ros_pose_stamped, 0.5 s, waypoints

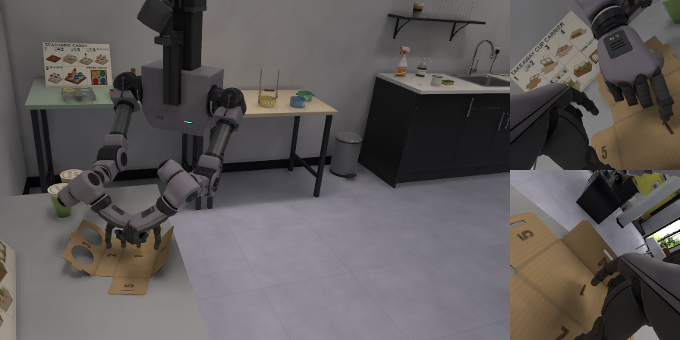R 598 64 46, 21 10 -97, -31 95 3, 50, tips 15 2 124, 25 91 125, 5 44 74, -11 40 66, -27 37 60. L 657 154 105, 11 -6 -99, -50 86 -11, 53, tips 15 0 124, 25 -93 125, 5 -43 74, -11 -40 66, -27 -38 59. Base. Camera 1596 684 855, -89 -20 -42, -25 96 9
right_pose: {position: {x: 0.5980, y: 0.0636, z: 0.0457}, orientation: {x: -0.154, y: 0.981, z: 0.031, w: 0.110}}
right_gripper: {position: 0.0499}
right_thumb: {thumb_x: 0.0147, thumb_y: 0.0023, thumb_z: 0.1243}
right_index: {index_x: 0.0245, index_y: 0.0909, index_z: 0.1253}
right_middle: {middle_x: 0.0050, middle_y: 0.0436, middle_z: 0.0743}
right_ring: {ring_x: -0.0113, ring_y: 0.0398, ring_z: 0.0658}
right_little: {little_x: -0.0270, little_y: 0.0374, little_z: 0.0598}
left_pose: {position: {x: 0.6573, y: 0.1543, z: 0.1048}, orientation: {x: -0.262, y: 0.963, z: -0.045, w: 0.044}}
left_gripper: {position: 0.0528}
left_thumb: {thumb_x: 0.0151, thumb_y: -0.0002, thumb_z: 0.1244}
left_index: {index_x: 0.0247, index_y: -0.0925, index_z: 0.1253}
left_middle: {middle_x: 0.0050, middle_y: -0.0434, middle_z: 0.0738}
left_ring: {ring_x: -0.0113, ring_y: -0.0400, ring_z: 0.0663}
left_little: {little_x: -0.0271, little_y: -0.0380, little_z: 0.0592}
base: {forward: 0.0000, left: 0.0000, turn_left: 0.000}

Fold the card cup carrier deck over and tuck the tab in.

right_pose: {position: {x: 0.5980, y: 0.0637, z: 0.0455}, orientation: {x: -0.154, y: 0.981, z: 0.031, w: 0.109}}
right_gripper: {position: 0.0503}
right_thumb: {thumb_x: 0.0147, thumb_y: 0.0029, thumb_z: 0.1242}
right_index: {index_x: 0.0244, index_y: 0.0907, index_z: 0.1253}
right_middle: {middle_x: 0.0050, middle_y: 0.0436, middle_z: 0.0741}
right_ring: {ring_x: -0.0114, ring_y: 0.0398, ring_z: 0.0660}
right_little: {little_x: -0.0272, little_y: 0.0374, little_z: 0.0599}
left_pose: {position: {x: 0.6573, y: 0.1543, z: 0.1046}, orientation: {x: -0.258, y: 0.964, z: -0.041, w: 0.046}}
left_thumb: {thumb_x: 0.0154, thumb_y: 0.0000, thumb_z: 0.1243}
left_index: {index_x: 0.0250, index_y: -0.0925, index_z: 0.1254}
left_middle: {middle_x: 0.0050, middle_y: -0.0434, middle_z: 0.0749}
left_ring: {ring_x: -0.0115, ring_y: -0.0397, ring_z: 0.0657}
left_little: {little_x: -0.0273, little_y: -0.0372, little_z: 0.0588}
base: {forward: -0.0457, left: 0.0315, turn_left: -0.107}
